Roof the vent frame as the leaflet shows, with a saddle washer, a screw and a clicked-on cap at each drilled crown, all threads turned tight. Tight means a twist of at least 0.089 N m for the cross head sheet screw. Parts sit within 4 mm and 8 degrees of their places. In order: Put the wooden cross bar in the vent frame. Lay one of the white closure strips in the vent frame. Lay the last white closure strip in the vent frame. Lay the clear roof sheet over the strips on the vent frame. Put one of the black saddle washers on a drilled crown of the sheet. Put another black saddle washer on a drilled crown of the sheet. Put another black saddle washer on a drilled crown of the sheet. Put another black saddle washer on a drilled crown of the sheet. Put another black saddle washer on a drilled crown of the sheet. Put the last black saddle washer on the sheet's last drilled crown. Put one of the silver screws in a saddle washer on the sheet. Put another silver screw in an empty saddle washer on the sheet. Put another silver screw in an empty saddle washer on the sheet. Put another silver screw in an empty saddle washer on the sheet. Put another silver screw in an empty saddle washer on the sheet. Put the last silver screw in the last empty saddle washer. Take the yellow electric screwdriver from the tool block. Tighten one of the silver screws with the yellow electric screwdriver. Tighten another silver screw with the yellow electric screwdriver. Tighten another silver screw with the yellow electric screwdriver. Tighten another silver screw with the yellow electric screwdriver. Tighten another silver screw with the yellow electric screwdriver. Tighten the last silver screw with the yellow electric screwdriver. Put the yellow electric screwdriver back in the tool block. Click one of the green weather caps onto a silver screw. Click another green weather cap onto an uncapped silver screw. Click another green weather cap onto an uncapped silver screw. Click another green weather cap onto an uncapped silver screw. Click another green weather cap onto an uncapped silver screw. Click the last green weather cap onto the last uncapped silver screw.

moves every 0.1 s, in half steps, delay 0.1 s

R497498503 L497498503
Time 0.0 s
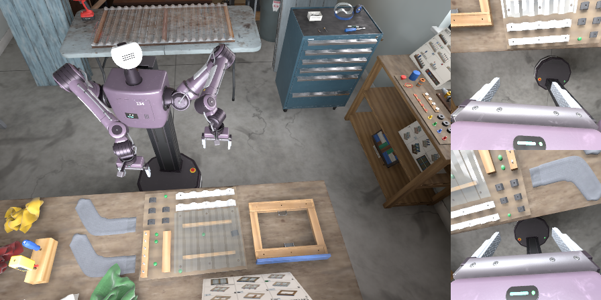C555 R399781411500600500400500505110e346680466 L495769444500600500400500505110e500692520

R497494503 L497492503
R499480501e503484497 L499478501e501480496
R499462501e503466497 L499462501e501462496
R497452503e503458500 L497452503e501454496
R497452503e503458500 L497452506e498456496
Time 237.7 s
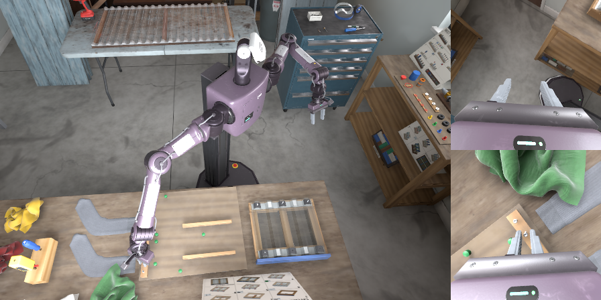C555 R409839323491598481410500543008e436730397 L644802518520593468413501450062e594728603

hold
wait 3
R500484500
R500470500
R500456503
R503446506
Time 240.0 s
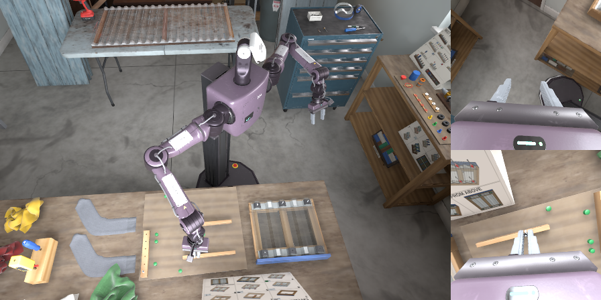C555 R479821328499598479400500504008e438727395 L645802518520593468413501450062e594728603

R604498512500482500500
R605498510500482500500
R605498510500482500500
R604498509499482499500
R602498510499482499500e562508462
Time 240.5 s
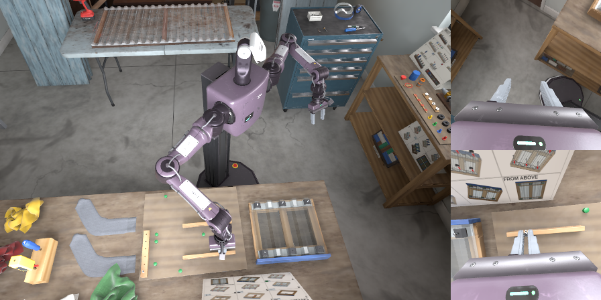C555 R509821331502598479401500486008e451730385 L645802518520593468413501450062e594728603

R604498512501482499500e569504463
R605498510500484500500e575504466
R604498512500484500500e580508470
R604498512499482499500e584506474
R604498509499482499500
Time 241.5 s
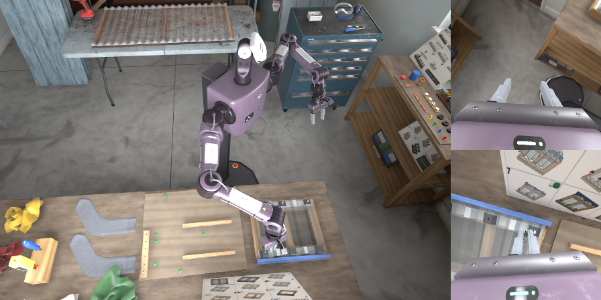C555 R564821335509598481410500456008e491733374 L645802518520593468413501450062e594727603

R595498509500484500500
R582498508500486500500
R557502506499490499500
R528506505
R509506503
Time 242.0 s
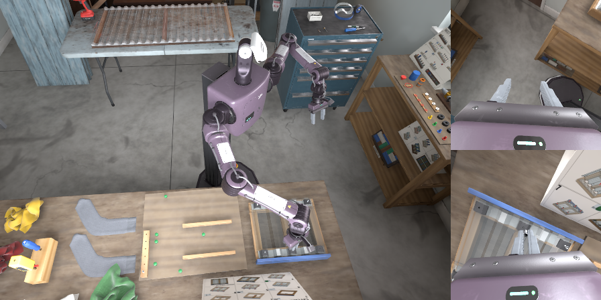C555 R588821338511598483417500444008e514735378 L645802518520593468413501450062e593727603

hold
hold
hold
hold
hold
R496500499
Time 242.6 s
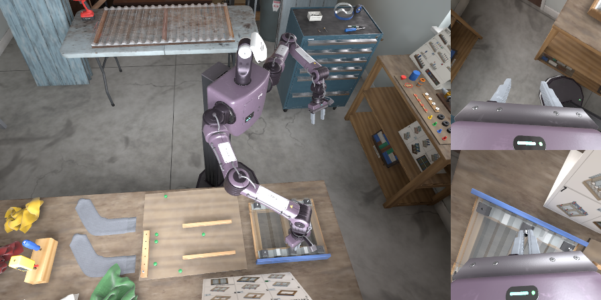C555 R589822338512598482417500444008e515735379 L645802518520593468413501450062e593727603

R493500499
hold
hold
R497498500
hold
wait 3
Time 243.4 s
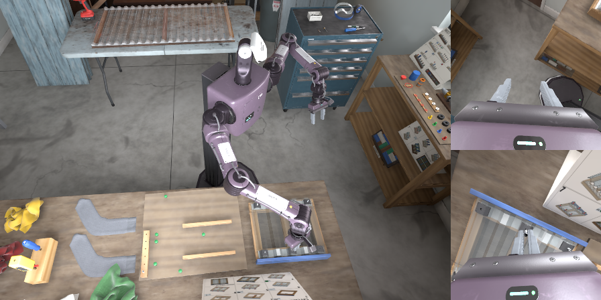C555 R589822337512598482417500444008e515736379 L645802518520593468413501450062e593727603

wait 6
R497506503499500501500e513496504
R497512503497500503500
R497512503496500502500
R497512503
R497512500
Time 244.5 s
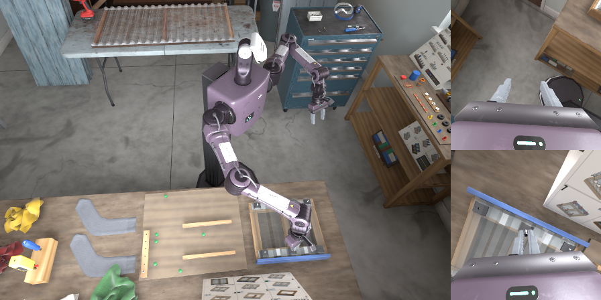C555 R589825338511597480417498444008e516735379 L645802518520593468413501450062e593728603

R497510500
R496508502
R496506502
hold
R499500501
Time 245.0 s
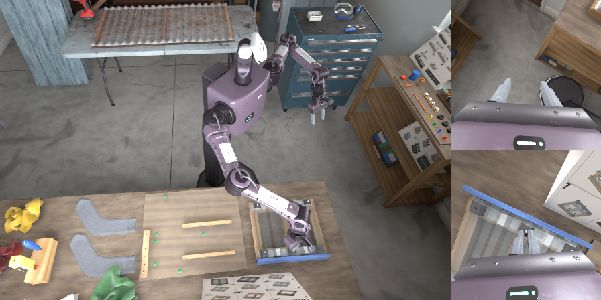C555 R589828338511597480417498444008e516737379 L645802518520593468413501450062e593728603

hold
hold
R497502500
R496506499
R497506500
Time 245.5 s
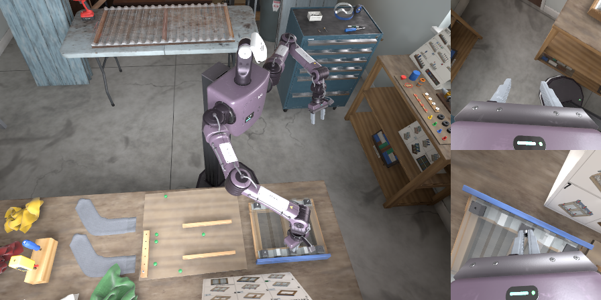C555 R589828338511597480417498444008e517737379 L645802518520593468413501450062e593728603

R497506500
hold
hold
hold
R497506500
R497512500
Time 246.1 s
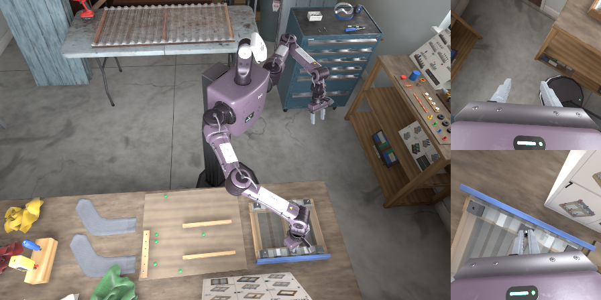C555 R589829338511597480417498444008e517738380 L645802518520593468413501450062e593728603

R496516502
R496518502
R496516502
R499508501
R499502501
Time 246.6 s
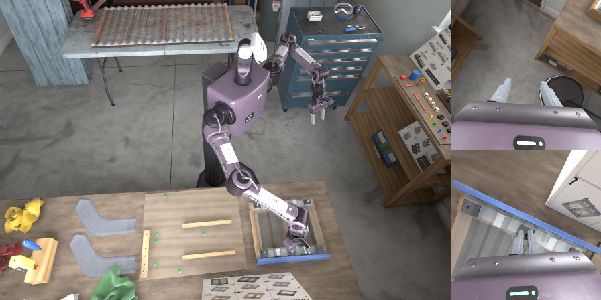C555 R589834338511597480417498444008e518740380 L645802518520593468413501450062e593728603

hold
hold
R499502501500500500510
hold
hold
hold
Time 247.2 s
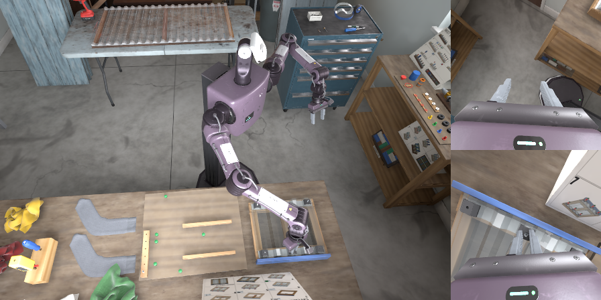C555 R589834338511597480417498444018e518740381 L645802518520593468413501450062e594728603

hold
hold
hold
hold
R497486500
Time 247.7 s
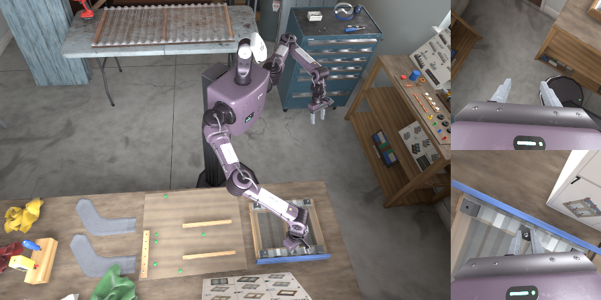C555 R589834338511597480417497444018e518741381 L645802518520593468413501450062e593728604

R493474499500498500503
R472466498499492504500
R446466496499486510500
R422478493501478514500
R402492491499472518500
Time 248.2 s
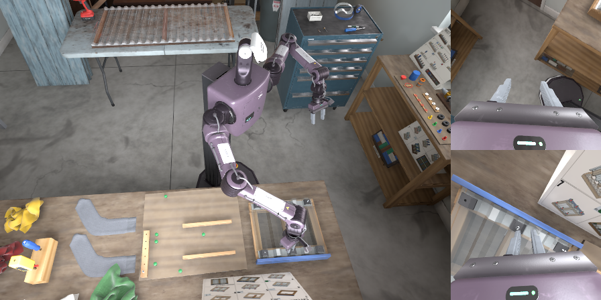C555 R579827337506598480424492435021e509736377 L645802518520593468413501450062e593728604

R393502488499470521500e446480488
R395500490501470520500
R396498491499470518500
R395498490498470520500
R393500488499470521500
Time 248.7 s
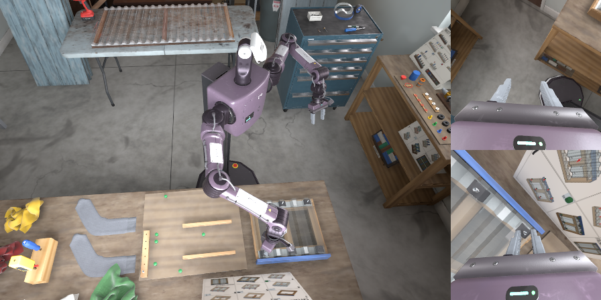C555 R553827334495598479446480418021e495732374 L645802518520593468413501450062e593728603

R396498488501470520500
R396498488501470520500
R396498488498470520500
R398498490498470520500
R398498490498470520500e448490512
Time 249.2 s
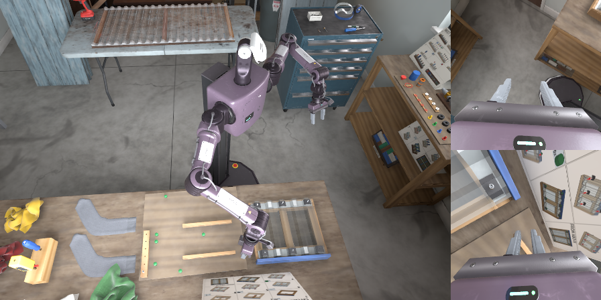C555 R525827330483595475476472407021e478730375 L645802518520593468413501450062e594728603

R396498488499470518500
R396498488499470518500
R396498488499470521500
R399498488499468521500
R399498488498468520500
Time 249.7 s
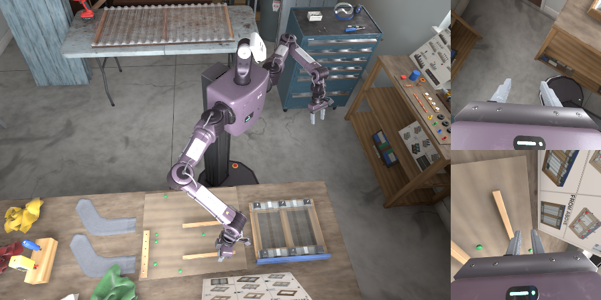C555 R494827327473591468513470405021e457729382 L645802518520593468413501450062e594727603

R396496488498470520500
R398496490498470520500
R399496488498470520500
R400496487498470520500
R400496487499468518500e443510559
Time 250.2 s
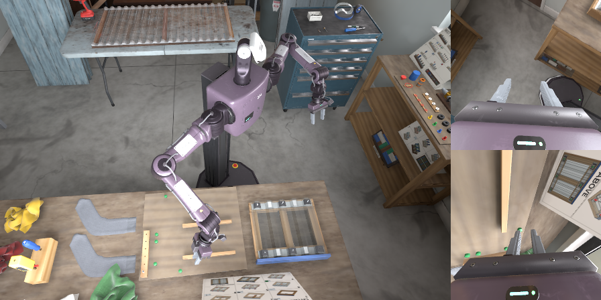C555 R469826323468585459542474413021e442730391 L645802518520593468413501450062e594727603

R399498488499468518500
R401498490498470520500
R401496490498470520500
R402496488498468520500
R400496487498468520500e473486543
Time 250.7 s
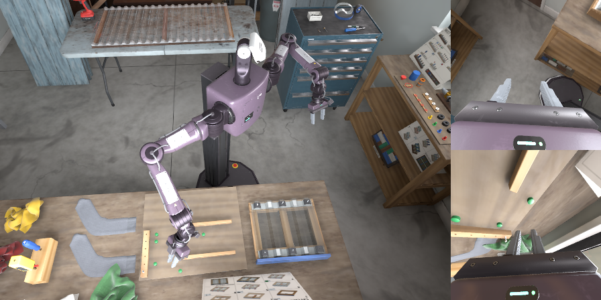C555 R442826319466579449569484429021e428730406 L645802518520593468413501450062e594728603

R402496488498468520500
R403496489498470520500
R409500489499470518500
R428512493498476514500
R452526496499484510500e507502490
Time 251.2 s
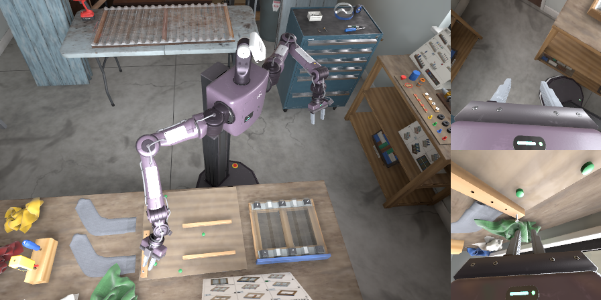C555 R416826315468572438588497452021e424725414 L645802518520593468413501450062e594727603

R474532498499492504500e509510484
R492528500499496501500e508512486
R499514501e507506487
Re501502496
hold
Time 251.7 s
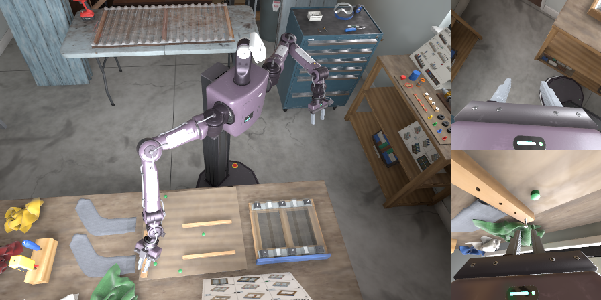C555 R411833315470571436591500458021e426727410 L645802518520593468413501450062e594728603

hold
hold
hold
R503498503
R504498504
hold
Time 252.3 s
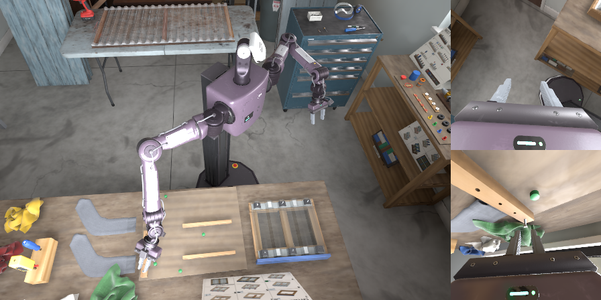C555 R411833315470571436591500458021e426727410 L645802518520593468413501450062e594727603

hold
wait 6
R497502497
R494508492
R493512490
R494514492e516504474
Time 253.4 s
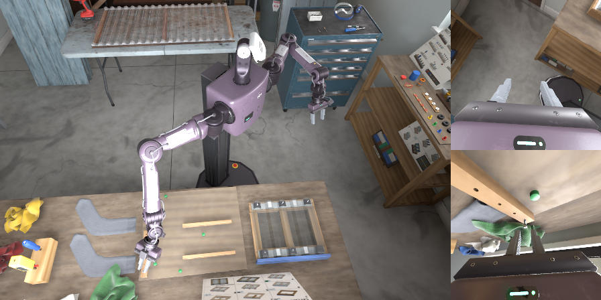C555 R411834314470571436591500458021e427727409 L645802518520593468413501450062e594727603

R496514496e517500475
R499512501e513500480
R500506503
hold
hold
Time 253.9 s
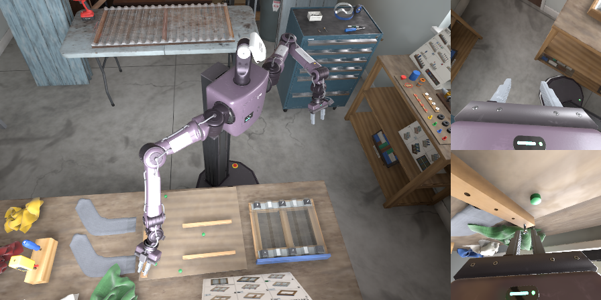C555 R410838312470571436591500457021e430728404 L645802518520593468413501450062e594727603

R500496503500500500479
hold
hold
hold
hold
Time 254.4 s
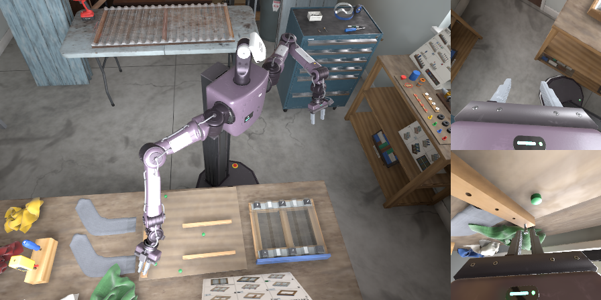C555 R410837313470571436590500457009e430728404 L645802518520593468413501450062e594727603

hold
hold
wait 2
R499486501
R499472501e493482510 Le501500501
R499454504
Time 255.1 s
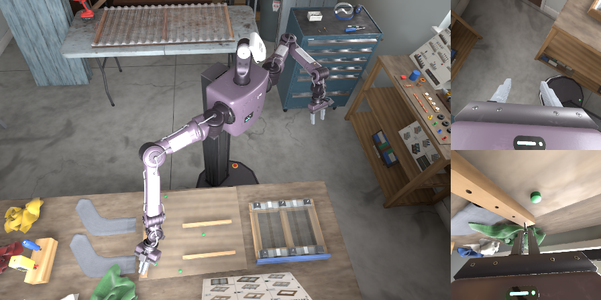C555 R410835312470571436590500457008e429726405 L644802518520593468413501450062e594728603

R504442504
R519430506500498500500
R540428507500494500500
R571452512500490500500
R598482515500486500500
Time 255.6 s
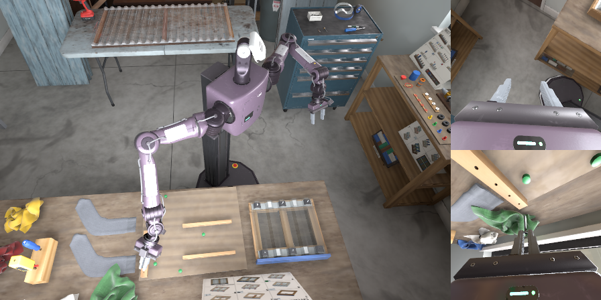C555 R419819314473571435592500461008e424719415 L644802518520593468413501450062e594727603

R610498517500484500500e500498503
R611502519499484499500e500506500
R608500519499484499500
R607498520500484500500
R607500520500484500500
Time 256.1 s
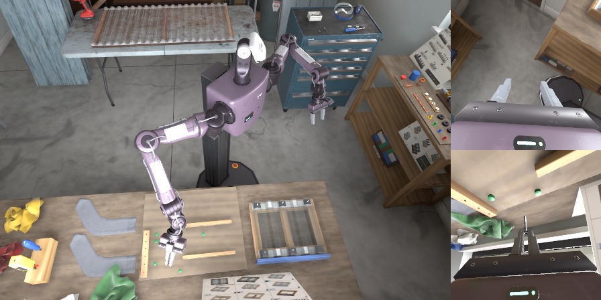C555 R446819318482571432597500474008e424719415 L645802518520593468413501450062e594728603

R608498519500484500500
R608498519500484500500e515514473
R608500519500484500500e516520474
R607498520501484499500
R607498520501486499500
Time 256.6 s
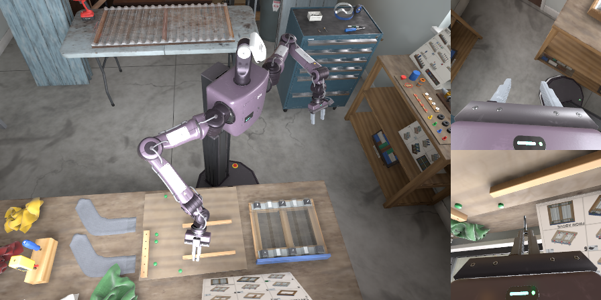C555 R476819323492571430599501489008e428722408 L645802518520593468413501450062e594728603

R607498520499486499500
R608500519500484500500
R608500519500484500500
R607498520500484500500
R607498520500484500500
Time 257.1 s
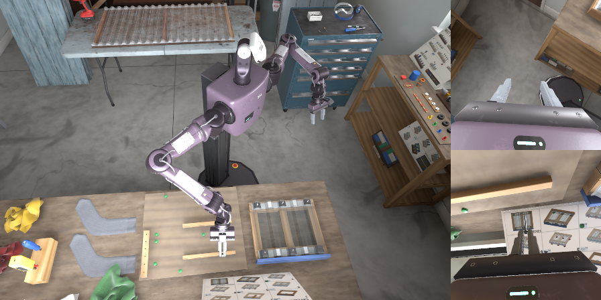C555 R506819328503571430600500504008e437727396 L645802518520593468413501450062e594728603

R607498520500484500500
R607498520500484500500
R607498520500484500500
R607500520500484500500e576516459
R607498520499484499500
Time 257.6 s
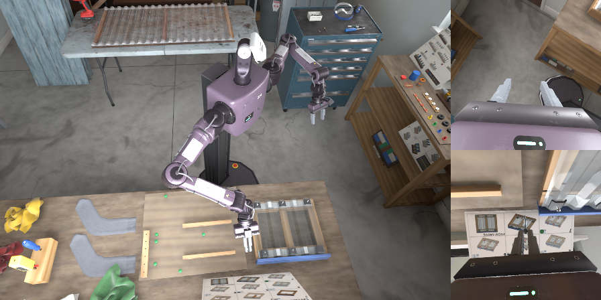C555 R536819334513571431598500519008e454733384 L645802518520593468413501450062e594728603

R607496520499486499500
R606498522501486499500
R607500520500484500500
R607498520500484500500
R606498522500484500500
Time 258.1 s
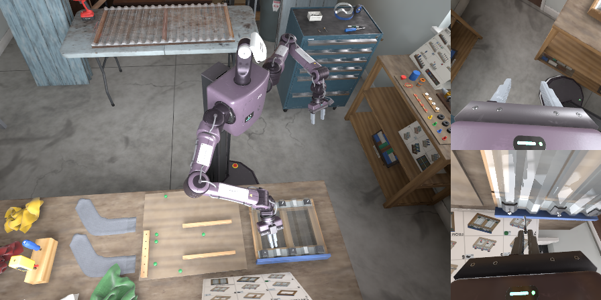C555 R566819339523571433594500533008e475738376 L645802518520593468413501450062e594728603

R606498522500484500500e588510497
R607498520501484499500e585506500
R607496520500484497500e582506505
R606496522499484499500
R604498520500484500500
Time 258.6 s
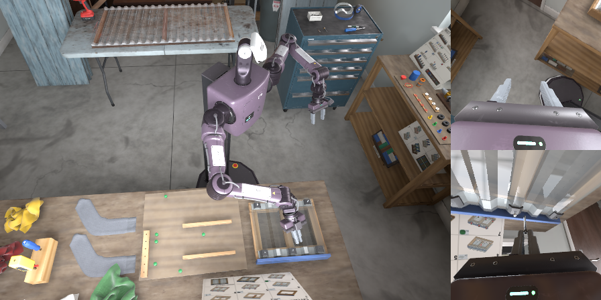C555 R596819344533571438588500547008e498741376 L645802518520593468413501450062e594728603

R600498519500484500500
R586500517500486500500
R554510512500492497500
R523516505500496497500
R501514501
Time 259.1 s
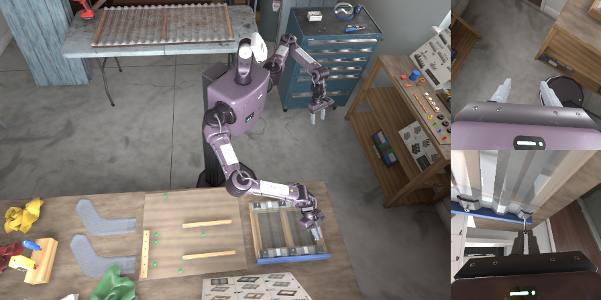C555 R619821348540571442583500556008e518743381 L645802518519593468413501450062e593728604

hold
hold
hold
hold
hold
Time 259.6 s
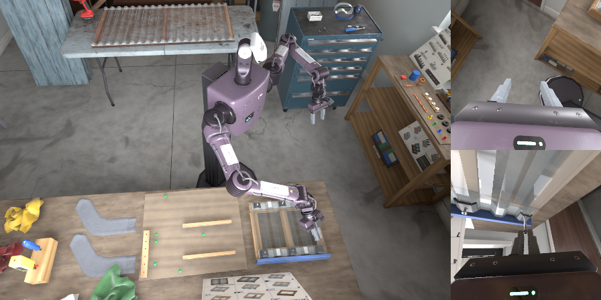C555 R618822349540571442582500557008e518744381 L645802518520593468413501450062e593728604

R496498499
R494498497
hold
hold
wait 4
R501500493
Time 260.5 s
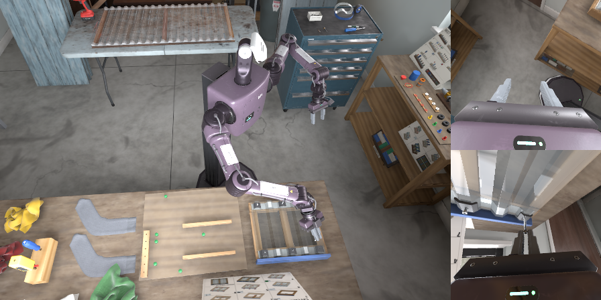C555 R618822348540571442582500557008e518744381 L645802518520593468413501450062e593728603

R506500484
R512502478
R515502475
R513502474499500499500
R512502476
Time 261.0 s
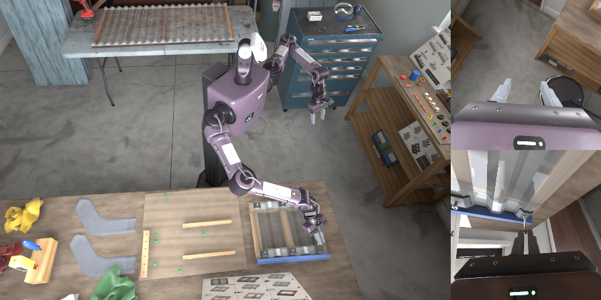C555 R622822343540571442582500557008e521744383 L645802518520593468413501450062e593728603

R508504483
R504506490
R500508494
R499510499
R497512500
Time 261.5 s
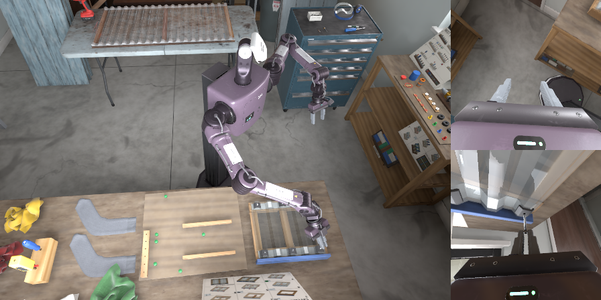C555 R624825339540570441582500557008e524745384 L645802518520593468413501450062e593728604

R496510502
hold
hold
R497498500
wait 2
R497502500
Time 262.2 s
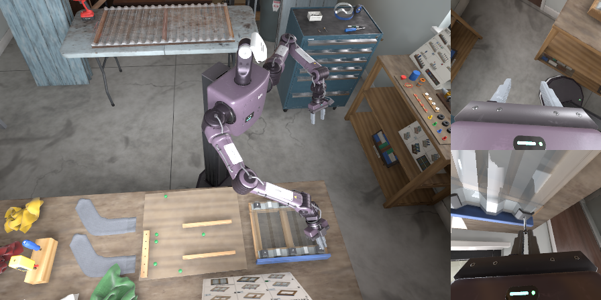C555 R624826340540570441582500557008e524746385 L645802518520593468413501450062e593728604

R497504500
R497506500
R497506500
hold
hold
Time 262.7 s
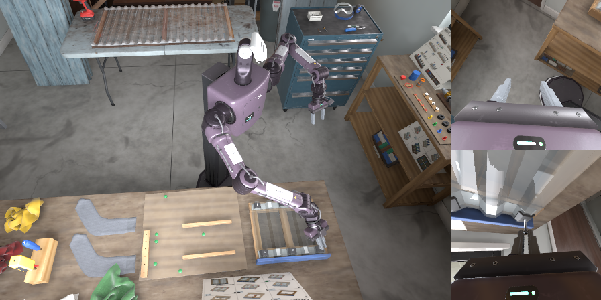C555 R624828340540570441582500557008e525747385 L645802518520593468413501450062e593728604

R497498500
hold
R497500500
R497506500
R497512500
R497516500
R496516502
R496514502
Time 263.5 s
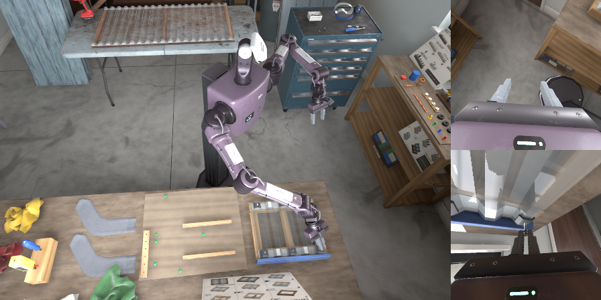C555 R624831339540570441582500557008e526748386 L645802518520593468413501450062e593728604

R496508499
R497504500
hold
hold
R497502500500500500510
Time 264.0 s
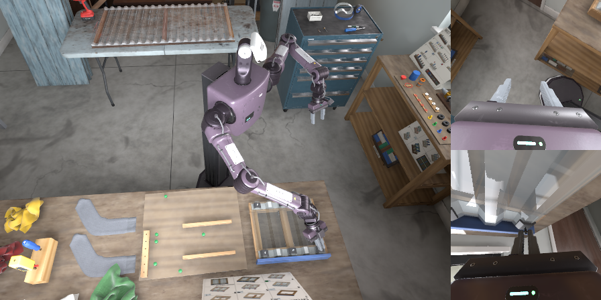C555 R624833340540570441582500557008e526750387 L645802518520593468413501450062e593728603

hold
hold
hold
hold
hold
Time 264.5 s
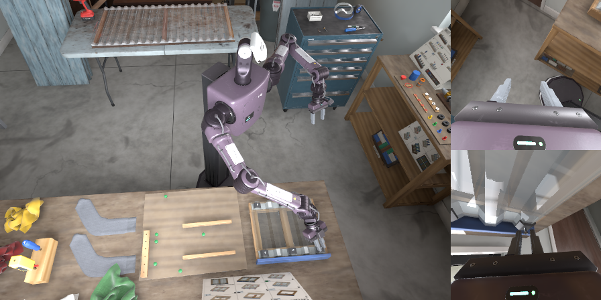C555 R624833339540570441582500557018e526750387 L645802518520593468413501450062e594728603

hold
hold
hold
hold
R497486500
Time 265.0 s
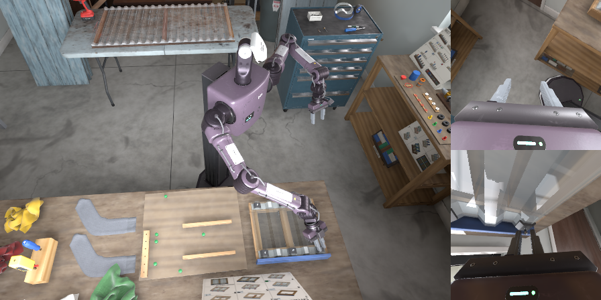C555 R624833340540570441582500557018e526750387 L645802518520593468413501450062e593728604

R494470500500500500540
R487454499500498500540
R473448500499494504540
R441452499496486513540
R411464499494478519531e426452462
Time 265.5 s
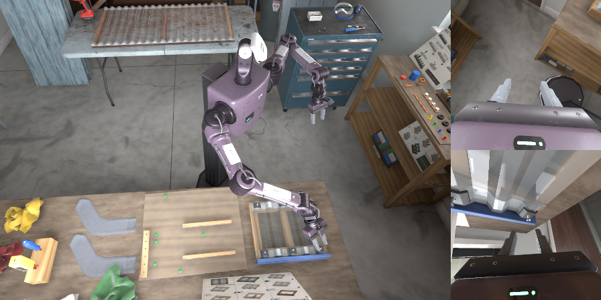C555 R618822340540571442579505561053e518743381 L645802518519593468413501450062e593728604

R395472498491476522500e415454465
R391474500491474524500
R392472501491474524500
R392472501492474523500
R392474501492474523500
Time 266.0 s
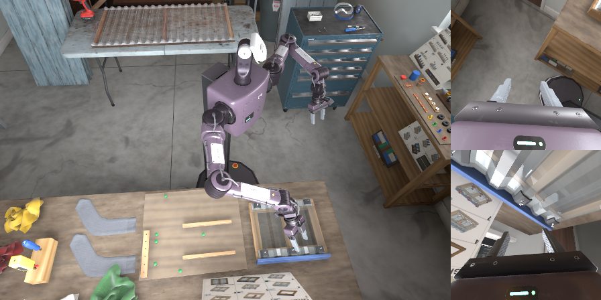C555 R592815340539574445562523575070e497733374 L645802518520593468413501450062e593728604

R392474501491474524500
R394472500491474524500
R391472500492474523500
R391472500492474523500
R391474500491474524500
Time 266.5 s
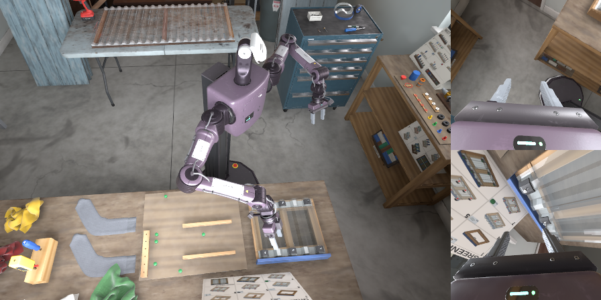C555 R563807340536578448535541585070e469727377 L645802518520593468413501450062e594728603

R394472500491476524500
R394472500492476523500
R395472501492474523500
R394472500491474524500
R394472500491474524500
